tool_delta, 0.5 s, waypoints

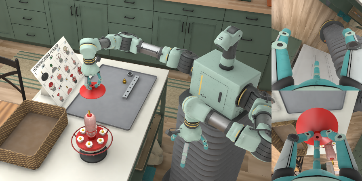R -221 1055 1351, 0 100 0, 59 0 -81, 21, tips 0 -18 146, 17 10 146, -15 9 146. L 227 1038 900, 0 100 0, -65 0 76, 142, tips 0 82 147, 71 -41 147, -71 -41 147. Base. Camera 1362, 1 63 78, 100 -1 0

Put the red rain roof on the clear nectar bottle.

R412631407500500500485t500510495i485492492m515494492 L500500500500500500500 B500500500
